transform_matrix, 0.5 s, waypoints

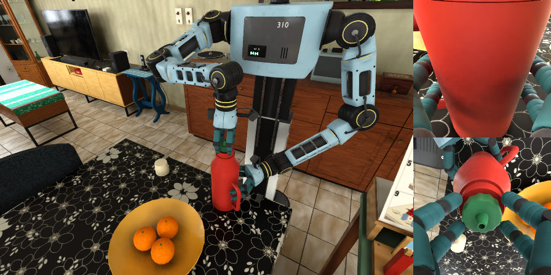R 414 -32 280, 0 0 -100, 97 25 0, 40, tips 18 -28 131, 19 28 131, -19 28 131, -19 -28 131. L 403 -23 92, 70 -70 -18, -71 -71 0, 89, tips 18 52 132, 19 -53 132, -19 -53 132, -19 52 132. Base. Camera 895 178 677, -71 -41 -57, -47 88 -4
right matrix: -0.253 0.968 0.001 0.414 0.968 0.253 -0.002 -0.032 -0.002 0.000 -1.000 0.280; gripper: 0.040; thumb: 0.018 -0.028 0.131; index: 0.019 0.028 0.131; middle: -0.019 0.028 0.131; ring: -0.019 -0.028 0.131
left matrix: 0.128 -0.707 0.695 0.403 -0.129 -0.707 -0.695 -0.023 0.983 -0.001 -0.182 0.092; gripper: 0.089; thumb: 0.018 0.052 0.132; index: 0.019 -0.053 0.132; middle: -0.019 -0.053 0.132; ring: -0.019 0.052 0.132
base: 0.000 0.000 0.000

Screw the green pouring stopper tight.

right matrix: -0.251 0.968 0.001 0.414 0.968 0.251 -0.002 -0.032 -0.002 0.000 -1.000 0.280; gripper: 0.007; thumb: 0.018 -0.004 0.124; index: 0.019 -0.006 0.118; middle: -0.019 -0.004 0.119; ring: -0.019 0.004 0.119
left matrix: 0.125 -0.707 0.696 0.403 -0.127 -0.707 -0.696 -0.023 0.984 -0.002 -0.178 0.093; gripper: 0.074; thumb: 0.018 0.018 0.130; index: 0.020 -0.005 0.126; middle: -0.018 -0.006 0.126; ring: -0.018 0.007 0.127
